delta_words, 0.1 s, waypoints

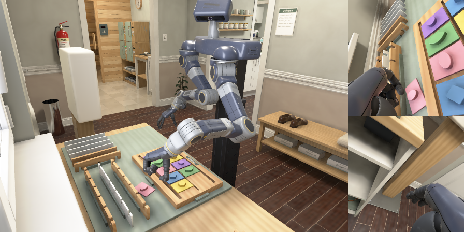R -38 662 1454, 0 100 0, -94 0 -33, 96, tips 15 -12 123, 21 106 124, 4 106 125, -13 107 122, -28 104 102. L -66 519 680, -17 95 -26, 83 -1 -56, 23, tips 16 -21 106, 16 -73 108, 6 -44 74, -10 -40 66, -21 -39 60. Base. Camera 1448, 0 37 93, 100 -1 0

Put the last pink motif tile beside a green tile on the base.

R right 0 tipaway 0t500500500 L left 25 near 2 cw 2 open 1t500500500i500500500m500500499r500500500l500500500 B500500500
